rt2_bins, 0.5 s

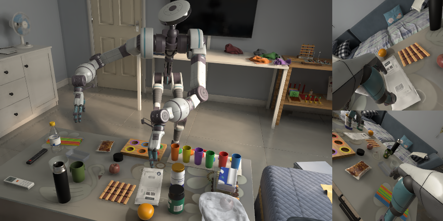R 480 -649 174, 0 0 -100, 100 0 0, 119, tips 21 -25 145, 30 140 147, 6 141 148. L 940 -145 114, 2 0 -100, -99 14 -2, 48, tips 22 -11 154, 21 -104 155, 9 -54 92. Camera 2145 -167 967, -91 7 -41, 6 100 3

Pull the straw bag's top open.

0 128 128 128 128 128 128 0 128 126 128 128 131 127 128 129 128 131 126 103 128 128 128 144 128 128 128 128 128 128 128 128 128
